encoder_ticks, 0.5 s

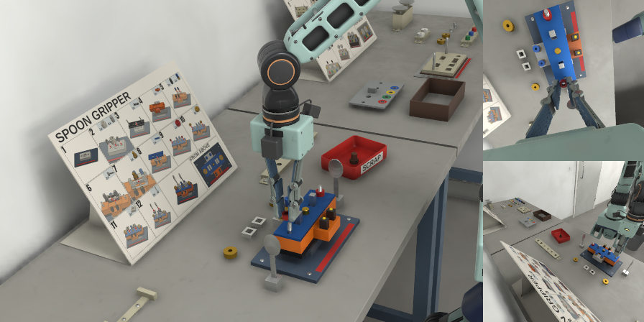R joints -3 17 17 113 -7 51 -56, 438 131 128, 0 0 -100, -98 18 0, 17. Torso joints 294. Base. Camera 122 1139 814, 32 -82 -48, -94 -32 -8
2009,2246,2239,3330,1974,2627,1410,17,294,0,0,2048

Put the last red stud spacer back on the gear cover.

2007,2247,2240,3340,1975,2618,1413,9,294,0,0,2048
